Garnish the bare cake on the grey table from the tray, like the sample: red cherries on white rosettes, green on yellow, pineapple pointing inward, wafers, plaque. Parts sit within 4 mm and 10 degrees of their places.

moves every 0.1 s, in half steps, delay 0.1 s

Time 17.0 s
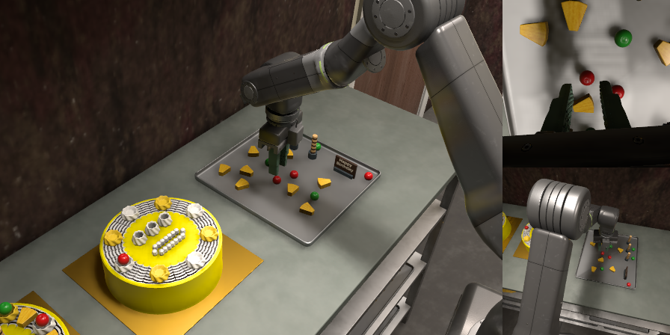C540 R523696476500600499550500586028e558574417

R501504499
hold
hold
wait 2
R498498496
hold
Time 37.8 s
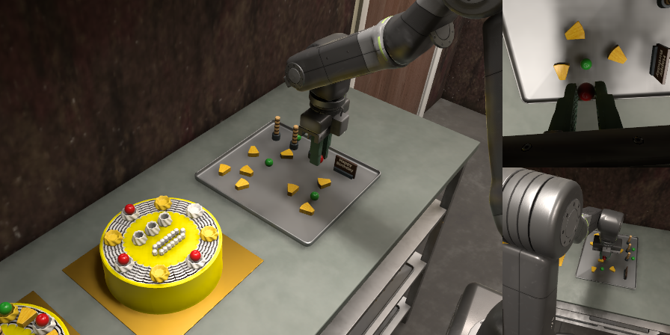C540 R537677461500600500561500579018e571556401

R407484448
R405486449
R407490448
R405492446
R405494446
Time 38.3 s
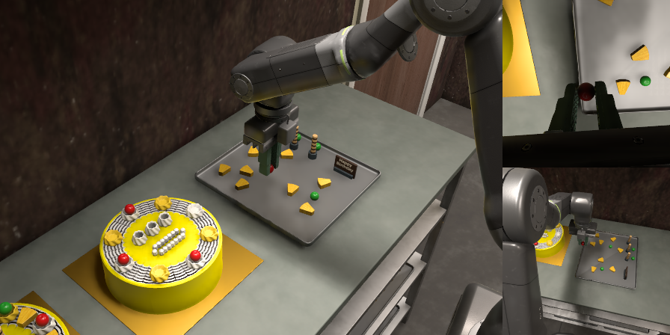C540 R514674449500600500561500579018e563558395

R405498449
R407502450
R418508456
R434512462
R455514474
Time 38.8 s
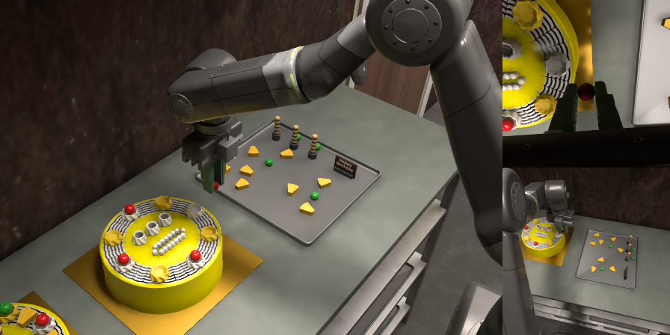C540 R488674435500600500561500579018e550564389

R476514485
R491508495
hold
R501498499
hold
hold
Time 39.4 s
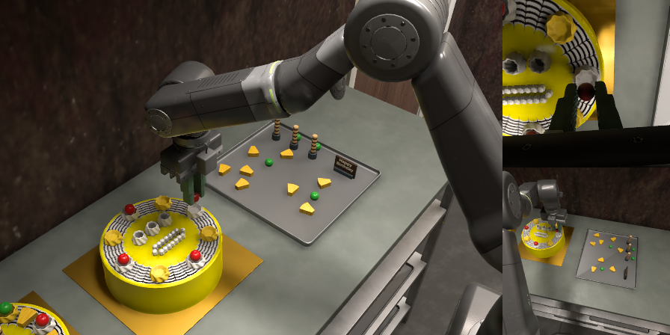C540 R481677431500600500561500579018e546567388

hold
R504500501
hold
R503498503
hold
hold
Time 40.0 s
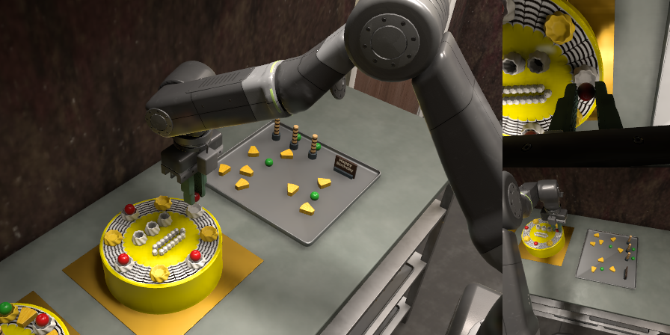C540 R481677432500600500561500579018e546567388

hold
R500512497
R500524497
R501526499
R501520499
R501512499
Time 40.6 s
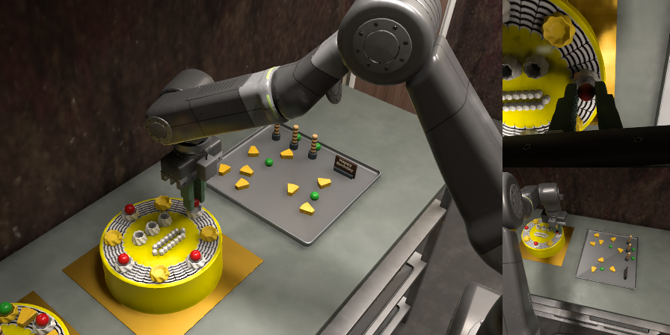C540 R481682431500600500561500579018e544570389

R501506499500500500507
hold
hold
hold
hold
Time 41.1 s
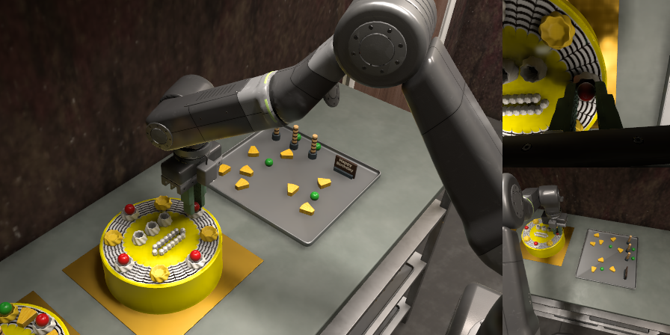C540 R481683431500600500561500579018e543570389

hold
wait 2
R503484500
R504470504
R516466524
R531474546500500500503
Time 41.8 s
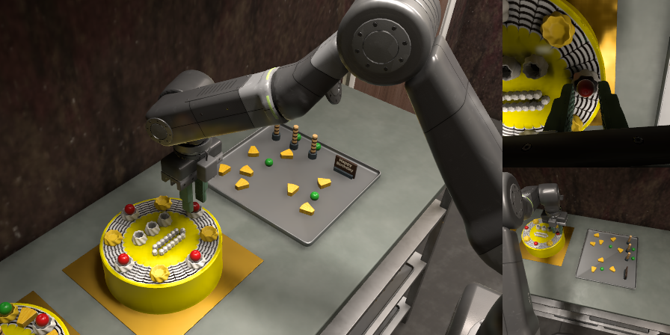C540 R481680432500600500561500579025e544569388

R544488567
R553502581
R556514586
R556520586500500500503
R555524585
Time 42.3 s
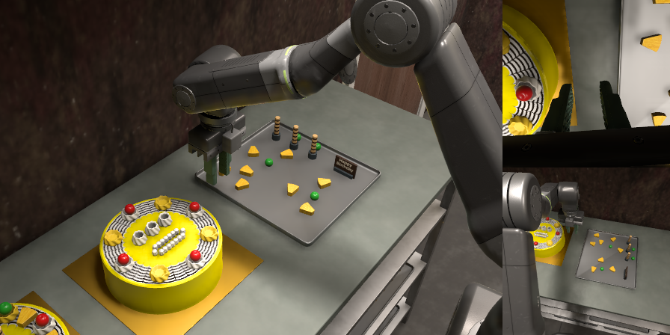C540 R493678450500600499561500579028e550568398

R555524585
R553528583
R555530582
R553534581
R552534579
